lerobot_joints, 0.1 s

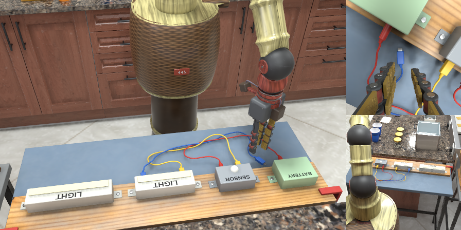R joints -15 32 37 78 0 33 -17, 618 163 66, 0 -1 -100, 55 -84 1, 28. Torso joints 372. Base. Camera 1277 -179 777, -75 10 -65, 14 99 0
{"j1.pos": -15.5, "j2.pos": 32.4, "j3.pos": 36.9, "j4.pos": 77.8, "j5.pos": -0.4, "j6.pos": 32.6, "j7.pos": -17.3, "grip.pos": 21, "t1.pos": 371.7, "forward.pos": 0.0, "left.pos": 0.0, "turn_left.pos": 0.0}

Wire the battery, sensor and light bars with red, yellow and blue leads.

{"j1.pos": -16.1, "j2.pos": 32.6, "j3.pos": 36.9, "j4.pos": 77.7, "j5.pos": 0.3, "j6.pos": 32.5, "j7.pos": -18.3, "grip.pos": 21, "t1.pos": 371.7, "forward.pos": 0.0, "left.pos": 0.1, "turn_left.pos": 0.0}
